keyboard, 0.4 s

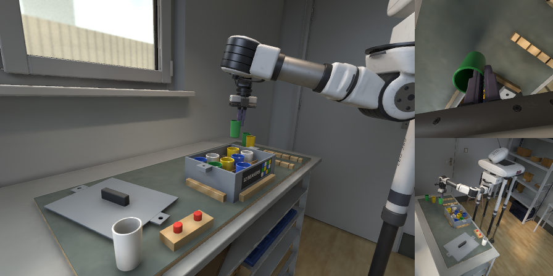R 154 135 911, -4 100 0, 100 4 6, 4. Base. Camera 315, 1 22 97, 100 -4 0

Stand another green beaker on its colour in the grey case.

> a33 r12 s84 x4
